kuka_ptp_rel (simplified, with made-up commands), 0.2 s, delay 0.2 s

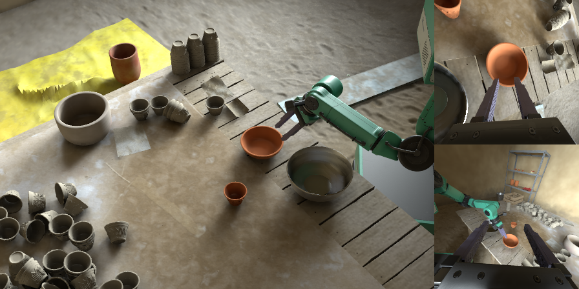R joints 47 56 -30 89 -46 76 -68, 457 -106 416, 8 96 -25, 100 -6 6, 80. L joints 19 43 -25 107 -142 74 68, 499 168 89, 51 -10 -85, 50 -77 39, 34. Torso joints 497. Camera 452 1330 1250, 15 -67 -72, -98 -17 -4

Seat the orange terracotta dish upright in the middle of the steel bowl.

R: PTP_REL {A1 -0.02, A2 0.00, A3 0.01, A4 -0.09, A5 0.04, A6 0.06, A7 -0.07}
L: PTP_REL {A1 -1.65, A2 1.48, A3 0.99, A4 -4.27, A5 2.33, A6 -4.62, A7 -3.90}
